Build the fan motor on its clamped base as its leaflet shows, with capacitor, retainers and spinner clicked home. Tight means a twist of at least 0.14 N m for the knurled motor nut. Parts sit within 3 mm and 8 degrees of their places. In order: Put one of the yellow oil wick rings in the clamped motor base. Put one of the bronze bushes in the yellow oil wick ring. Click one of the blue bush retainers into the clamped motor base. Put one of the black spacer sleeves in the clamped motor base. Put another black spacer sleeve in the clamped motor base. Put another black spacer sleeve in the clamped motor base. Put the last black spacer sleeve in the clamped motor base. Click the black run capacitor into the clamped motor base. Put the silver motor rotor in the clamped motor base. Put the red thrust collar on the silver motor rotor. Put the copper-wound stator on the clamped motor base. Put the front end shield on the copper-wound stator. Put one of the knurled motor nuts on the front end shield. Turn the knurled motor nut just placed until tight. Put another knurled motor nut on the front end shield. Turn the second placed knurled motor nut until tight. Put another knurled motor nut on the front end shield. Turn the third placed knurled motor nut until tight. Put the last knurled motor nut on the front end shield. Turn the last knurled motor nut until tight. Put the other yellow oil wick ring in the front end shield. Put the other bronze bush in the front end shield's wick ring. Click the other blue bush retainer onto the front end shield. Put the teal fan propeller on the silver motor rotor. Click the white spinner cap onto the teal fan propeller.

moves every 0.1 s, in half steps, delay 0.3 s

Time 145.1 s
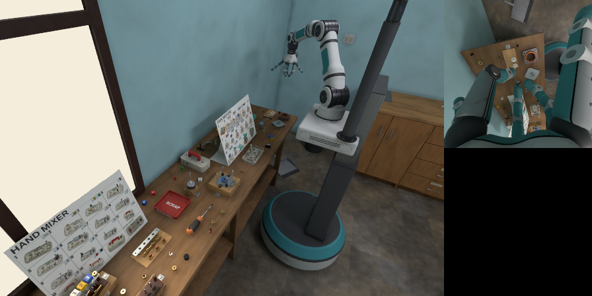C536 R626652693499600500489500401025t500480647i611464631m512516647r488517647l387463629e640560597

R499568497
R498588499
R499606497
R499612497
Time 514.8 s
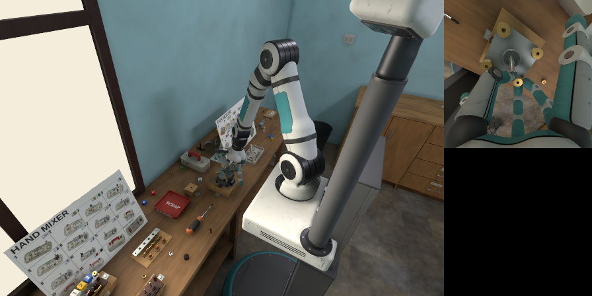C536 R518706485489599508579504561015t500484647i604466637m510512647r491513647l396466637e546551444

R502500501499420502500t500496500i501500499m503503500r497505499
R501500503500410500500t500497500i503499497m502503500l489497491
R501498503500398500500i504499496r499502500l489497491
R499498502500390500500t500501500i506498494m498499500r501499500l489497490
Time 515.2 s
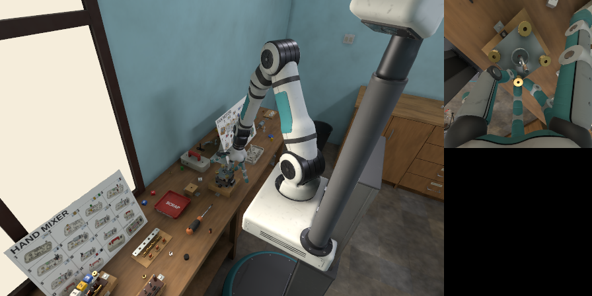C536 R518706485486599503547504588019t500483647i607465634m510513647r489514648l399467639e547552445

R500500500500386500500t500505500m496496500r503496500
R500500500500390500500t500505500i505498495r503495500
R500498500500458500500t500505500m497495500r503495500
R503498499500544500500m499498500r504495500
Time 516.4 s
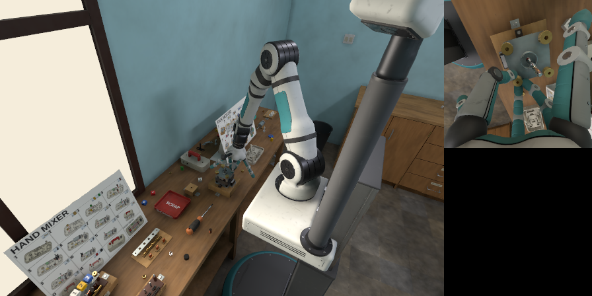C536 R518706486486599499524504597013t500485647i607465635m508511647r492513647l392465633e547552447

R501498496500548500500t500502499i501500499m499498499r501498499l498499499
R501498496500522500500t500499500i503499498m500501500r499500500l496499497
R503498499500482500500t500499500r499500500
R502498501500450500500t500499500m500501500
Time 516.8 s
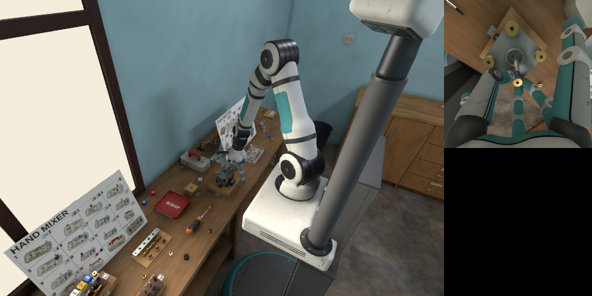C536 R518706486488599507573504569013t500485647i601467639m508511647r493513647l398467639e546551445

R502498501500438500500t500499500r499500500
R502498501500428500500t500496499m502502499r498502499
R502500501500418500500t500495499i503499497m504504499r497503499l497499497
R502500501500408500500t500497500i505499496l495498496
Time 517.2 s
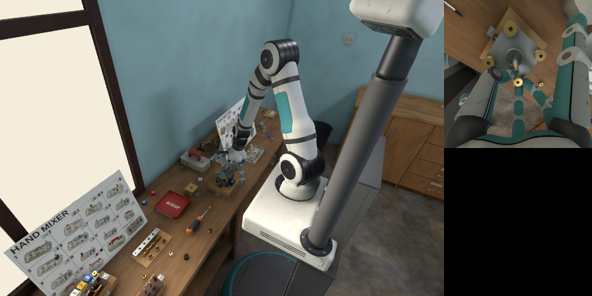C536 R518706485487599506567504574017t500483647i604466637m509513647r492514647l395466636e546551445

R501498503500398500500i507498494m502502500r498501500l496499497
R499498502499388502500t500501500i508497493m499499500r500498500l492498493
R500500500500384500500t500505500m497496500r502496500
R500498500500400500500t500505500i503499497
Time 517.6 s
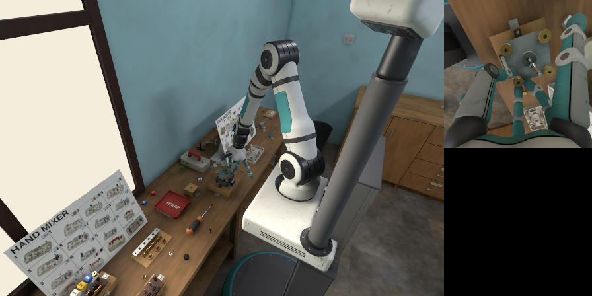C536 R518706485487599497511504599025t500479646i605466636m512516646r489517646l395466636e547553447

R500498500500476500500t500505500m497496500r503496500
R503498499500558500500t500505500m497496500r503496500
R504498499500598500500t500500499m497496500r500499500
R503500497500610500500m497496500r499500499
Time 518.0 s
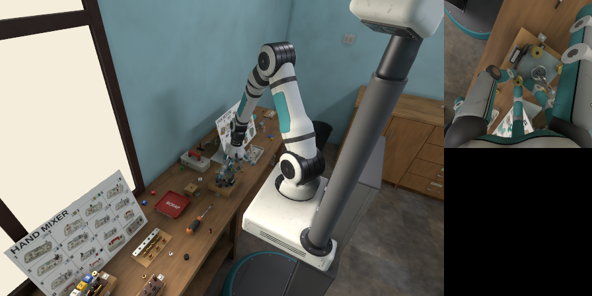C536 R517706485493599488434504575019t500483647i612463630m511514647r490514647l388464630e545555449

R503500497500606500500t500506497i501500499m496497497r503495497l501500501
R503498497500600500500t500511495i498501501m494495495r505493496l503501503
R503498497500590500500t500514494i495502504m492493493r507490495l506502505
R501498496502578501500t500512494i494502505m491492493r506491495l507502506
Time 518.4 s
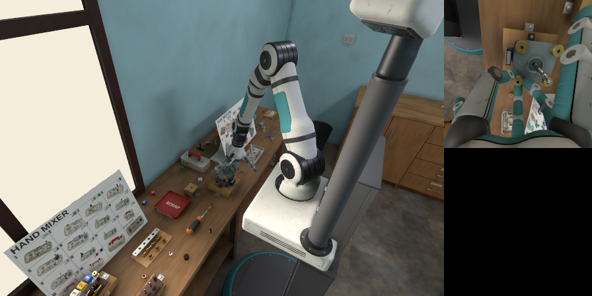C536 R517706486487599494490504599016t500483647i611464631m510511648r491513647l387464629e547553448

R501498496502570501500i495501504l506502505
R503498499500560500500t500507497i500500501m495495497r503494497l502500502
R503498499499544502500t500501499i503499497m499499499r500499499l497499498
R503498499499526502500t500499500i504499497m501500500r499500500
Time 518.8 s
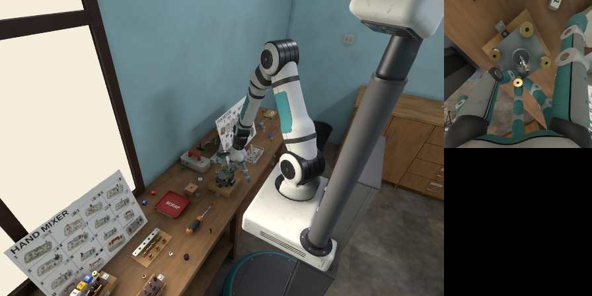C536 R517706485487599504556504583014t500486647i604467637m510511647r492513647l392465634e547552445

R503498499500510500500m500501500r499500500
Rt500499500m500501500r499500500
Rr499501500
Rt500496499m502503499r497503499
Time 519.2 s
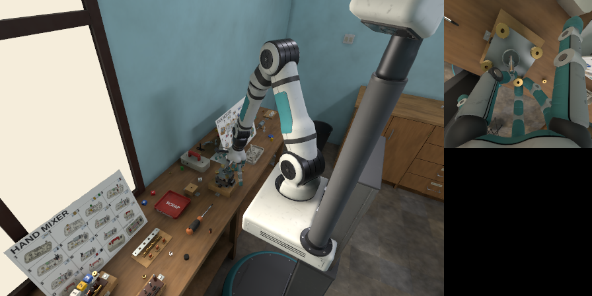C536 R518706485488599508581505559016t500484647i602467638m511512647r492514647l392465634e546551444

Rt500494499i504499497m503505499r496504499l497499497
Rt500496500i506498495m502505500l496499497
Ri505498496m501503500
R500498500500496500500t500501500i505498495m499500500r500499500l495498496
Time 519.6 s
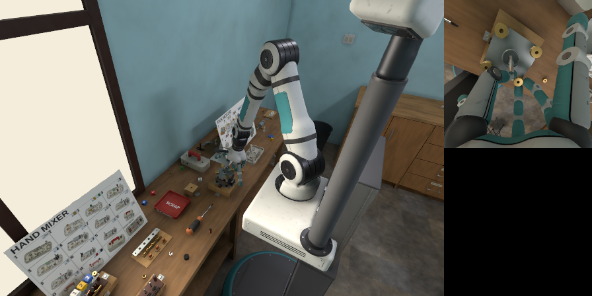C536 R518706485489599508581504558019t500482647i605466636m511513647r491515647l392465634e546551444

R502498501500472500500t500503498i503499497m497497498r501497499
R502500501500448500500t500501500i503499497m499499500r500499501
R502500501500438500500t500502500m499499500r500499500
R502498501500430500500t500505498i501499499m498497498r502497498l501501501
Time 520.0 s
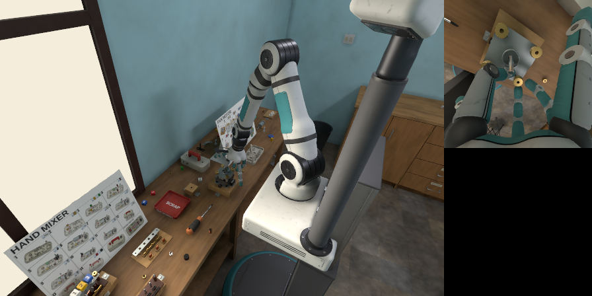C536 R518706485489599508580504559028t500478647i609465632m513517647r488518646l389464631e546551444

R502498501500420500500t500499500i504499496m500501500r501500500l499500499
R502500501500410500500t500498501r500501501
R502500501500398500500i503499497l497499497
R499498502500390500500t500500501m500500501r500500501l498499498
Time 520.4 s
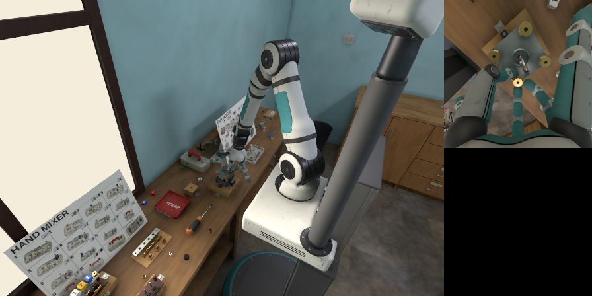C536 R518706485486599502545504589022t500482646i610464632m511515646r488516646l389464631e547552446

R500498500500386500500t500504500m498497501r502496500l498499498
R500498500500394500500t500505500r503495500
R502498501500466500500t500505500m497495500r503495500
R503500499500552500500t500505500m496495500r504495500
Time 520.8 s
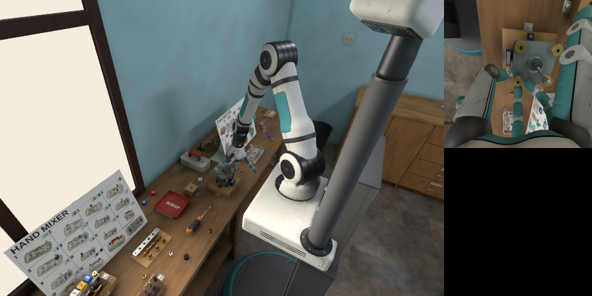C536 R517706486489599492471504595025t500480647i610464631m512517646r488517647l389464631e546554448

R503498499500596500500t500500499m496495499r501499499
R503498497500610500500t500504498m498498498r502497498
R503500497500606500500t500508496i501500499m497496497r503492496l501500500
R503500497500600500500t500512494i497501502m495494495r505490494l504501503
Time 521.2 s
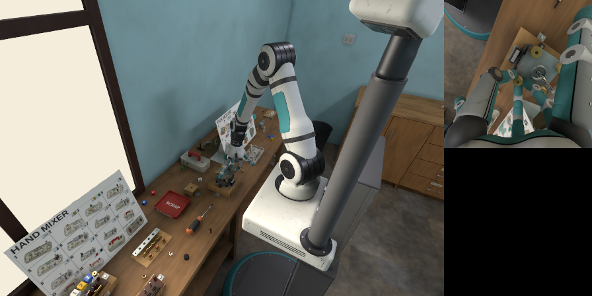C536 R517706486491599490448504585016t500484648i611464631m509512648r491513648l388464630e546554449

R501498496500590500500t500512493i494502505m493492494r505488493l506502506
R501498496499578502500i494502505r505489494l506502505
R501498496499572502500t500511494i496501503l504502503
R501498498500564500500t500507496i499500500m495495496r503492496l502501501
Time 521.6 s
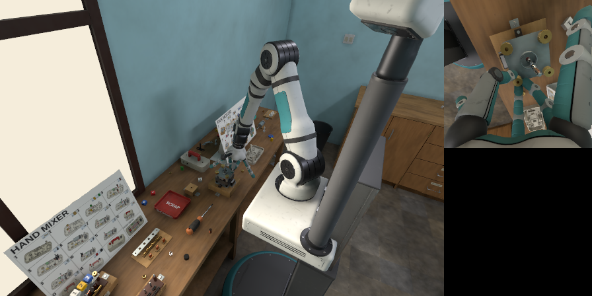C536 R518706485486599499526504596014t500485647i609465633m509511647r492513647l392464633e547552447

R501498498500544500500t500502499i502499498m499499499r501498499l499499499
Rt500499500i504499497m500501500r500501500l497499498
R503498499500480500500m500501500l498499499
R502498501500448500500t500499500m500501500r499500500l499500499
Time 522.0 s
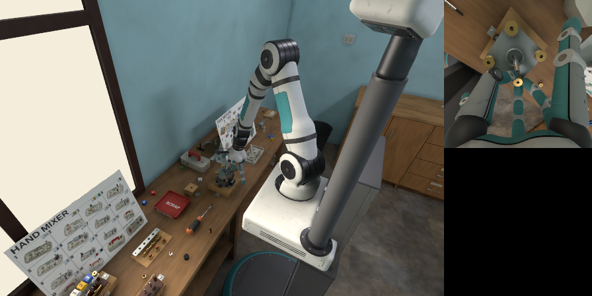C536 R518706485488599507574505568013t500485646i600467640m509511647r492513647l398467638e546551445

R502498501500436500500t500499500r499500500
R502498501500428500500t500496499m502502499r498503499
R501500503500416500500t500495500i506498495m503504500r497504499l496499497
R501500503500408500500t500497500i508497493m503503499r497503499l494498495
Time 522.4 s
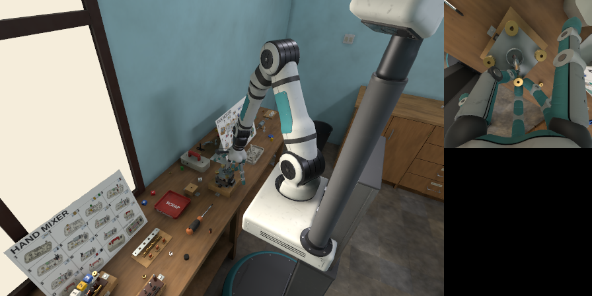C536 R518706485487599505566505575017t500484647i601467639m510513647r491514648l396466637e547551445

R502498501500398500500i507498494m501502500r498501500l494498495
R500498500500388500500t500502500i509497492m498498500r501497500l495498495
R499500502500384500500t500505500m497497500r503496500l497499497
R499500502500404500500t500505500m497496500r503496500
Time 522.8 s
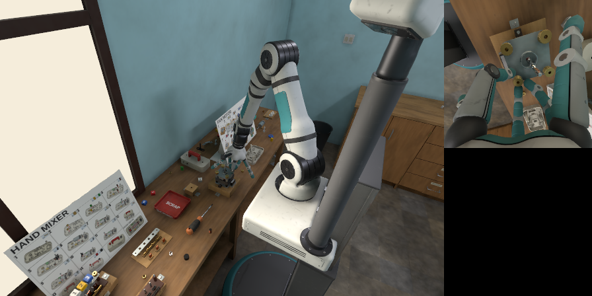C536 R518706485487599497509504600025t500479647i603466637m512516647r488517647l392465634e547553447

R500498500500484500500t500505500m497496500r503496500
R503498497500564500500t500501500i504499496m497496500r503495500
R503498497500602500500m497495500r503495500
R503498497500610500500t500504498i503499497m497498498r501498498
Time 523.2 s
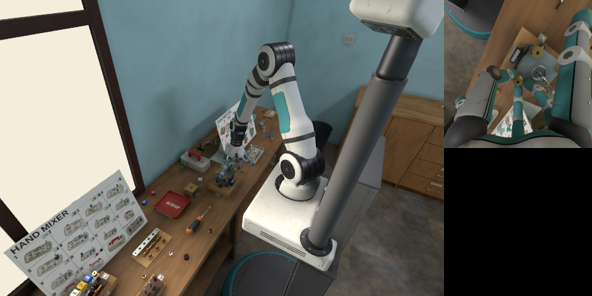C536 R518706486493599488433504574018t500483647i609465633m510514647r490514647l390464631e545555450

R503498497500606500500t500509496i501499499m495495496r503495496l499500499
R504500495502598501500t500513493i498501502m493493494r505492494l503501503
R503498497502588501500i495502504m492492493r505491494l506502505
R501498496499576502500i494502505l506502505
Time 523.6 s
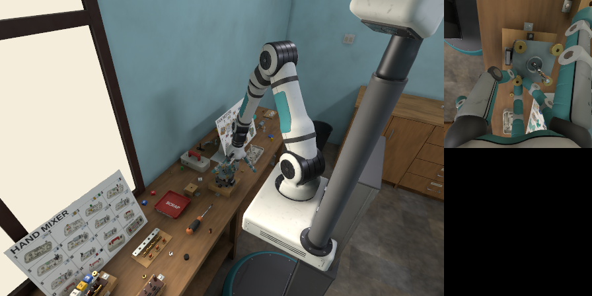C536 R517706486488599495492504600015t500483648i609465632m509511648r492512648l390464632e547553448

R501498496499570502500i494502505r504490494l506502505
R503496497500560500500t500506497i499500501m496495497r502494497l501500501
R503496497500542500500t500501500i503499498m500499500r500499500l497499498
R501498498500510500500t500499500m500501500r499500500
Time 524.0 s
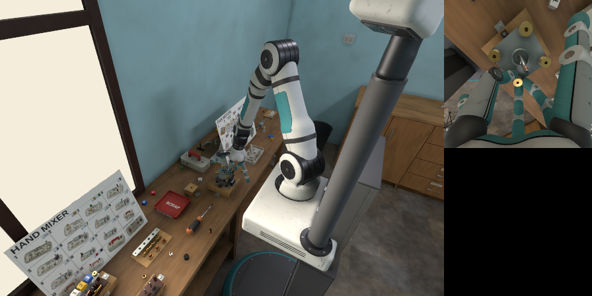C536 R517706485487599504557504582014t500485646i605466636m509511647r492513647l395466636e547552445

R503498499500470500500m500501500r499500500
R502498501500444500500t500499499r499500499
R502498501500436500500t500499500m500500499r499501500
R502498501500426500500t500495500m502503499r497504500
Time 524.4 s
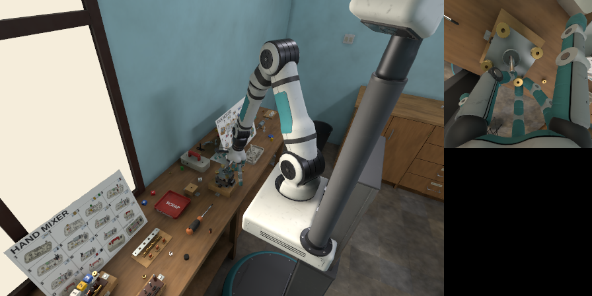C536 R518706485488599508578504562016t500484647i604466637m511512648r492514647l395466636e546551444

R501498503500414500500t500496500i504499496m503504499l497499497
R501500503500404500500m502503500r498502500l495498496
R501500503500394500500r499500500l495498495
R499498502500388500500t500503500i508497493m498498500r501496500l495499496
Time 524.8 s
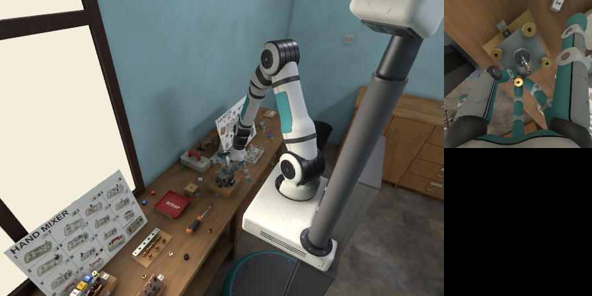C536 R518706485486599501540504592020t500482647i605466636m511513647r490515647l394465635e547552446

R500498500500386500500t500505500m497496500r503495500
R500500500500418500500t500505500m496496500r503495500
R501500498500502500500t500505500m497496500r504495499
R503498499500574500500t500500499m496496500r504495500
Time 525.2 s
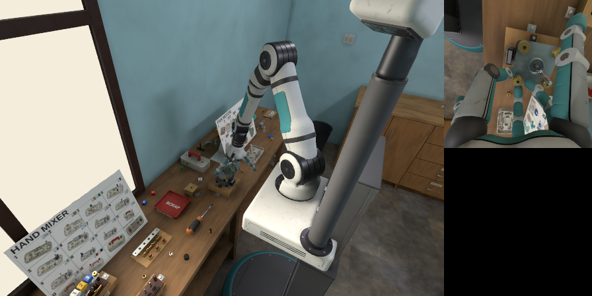C536 R518706486489599491462504592024t500480647i606466636m512516647r489517647l389464630e546554449

R505498498500604500500t500500499m496495499r501499499
R503498497500610500500t500503499m499499499r501496498
R504498495500604500500t500508497i499501501m497496497r502493496l502500501
R504498495500598500500t500512495i496502504m495494495r504489494l505501504
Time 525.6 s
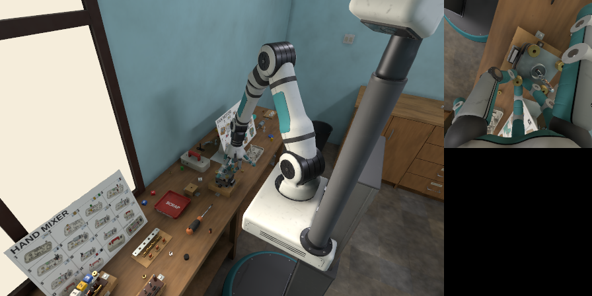C536 R517706486490599490455504589015t500483647i613463629m509512647r492513648l387464629e546554449

R501498496500586500500t500512494i493502506m493492494r505488493l506502505
R501498496502574501500l506502505
R501498496502570501500i494502505l506502504
R501498498499558502500t500505497i500501500m496496497r503495497l501500501
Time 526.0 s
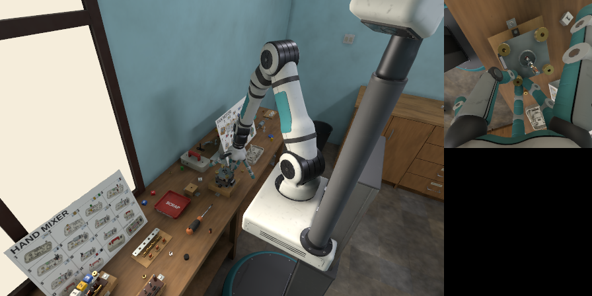C536 R518706485487599500533504594014t500485647i611464631m509511647r493513647l389464631e547552446

R501498498499538502500t500499500i504499497m501500500r500501500l496499497
R501498498500502500500
R503498499500462500500t500499500m500501500r499500500
R502498501500442500500t500499500r499500500
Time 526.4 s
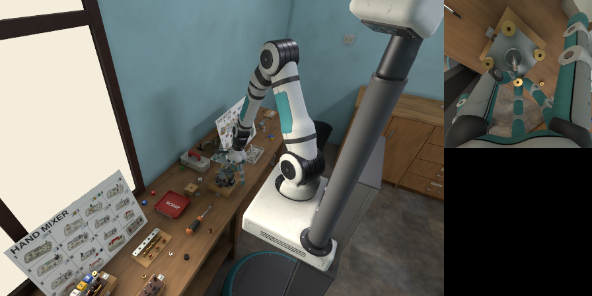C536 R518706485488599507576504565013t500485647i605466636m509511647r492513647l396466636e546551444

R502500501500434500500t500498500m500501500r499501500
R502500501500422500500t500495500m503505499r497504499
R501498503500412500500t500496500i502499498l498499498
R501498503500404500500t500498500i503499497r498502499l497499497
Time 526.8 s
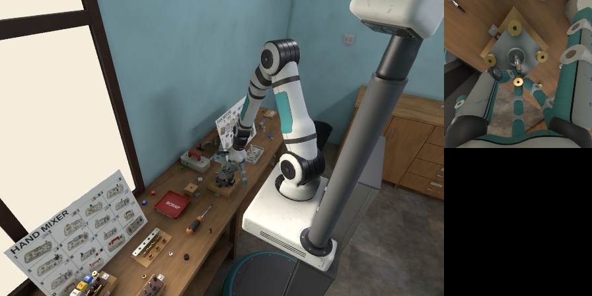C536 R518706485487599505562504578017t500483647i609465633m510513648r491514648l391465633e547551445

R499498502500394500500m501501500r499500500l497499497
R499500502500386500500t500505500i502499498m497497500r502495500
R500500500500384500500t500506500
R500498500500434500500t500506500m497496500r503495500
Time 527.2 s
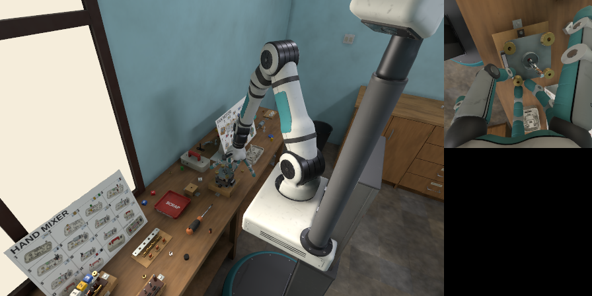C536 R518706485487599496500504600026t500479647i611464631m513517647r489518647l390464631e547553447

R503498499500520500500t500506500m497496500r504495500
R503498499500582500500t500501499m497496500r504495499
R503498497500608500500r501499499
R503500497500610500500t500507496i499501501m497497497r503495496l501500501
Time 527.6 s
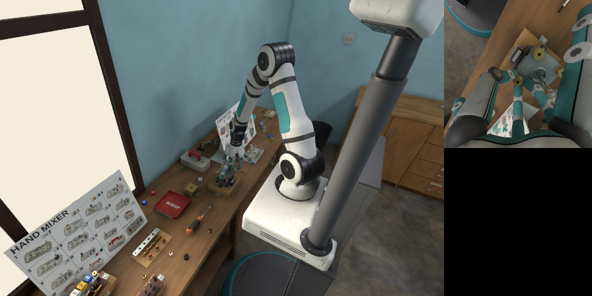C536 R517706486493599488433504574017t500484647i613463629m510514647r490513647l388464629e545555450

R503500497500602500500t500512494i496501503m495495495r504492495l503501503
R501498496502594501500t500515493i494502505m493492494r506490494l505502505
R501498498502584501500t500513493i494502505l506502505
R501498498499574502500i494502505r506490494l506502505
